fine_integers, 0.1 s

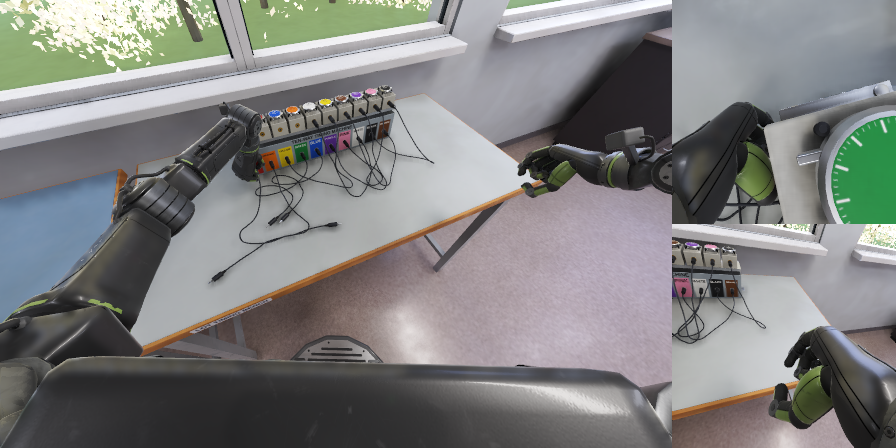R 468 -407 192, 15 41 -90, 98 -17 8, 13, tips 17 27 106, 17 66 108, 6 44 74, -10 40 66, -22 40 59. L 663 279 33, 50 -21 -84, 51 -71 49, 3, tips 15 -34 106, 18 -58 109, 6 -45 62, -10 -43 56, -22 -42 51. Base. Head 1 56. Camera 95 0 558, 56 1 -83, 2 -100 0
46847,-40695,19161,-21757,-18672,-5701,1259,1685,2737,10643,1742,6640,10763,607,4351,7427,-992,4037,6577,-2170,3952,5927,66318,27852,3319,25252,9247,5801,289,1480,-3376,10616,1848,-5791,10886,619,-4538,6231,-1002,-4337,5578,-2198,-4169,5072,0,0,0,213,9697

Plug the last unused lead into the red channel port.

46786,-40733,19163,-21755,-18674,-5717,1288,1689,2740,10643,1738,6608,10758,604,4356,7442,-996,4118,6600,-2158,3942,5909,65372,27717,4204,25281,8991,5844,1332,1580,-2376,10716,1748,-6791,10786,619,-4438,6731,-1002,-4137,5878,-2198,-3969,5472,-6,-3,0,213,9693
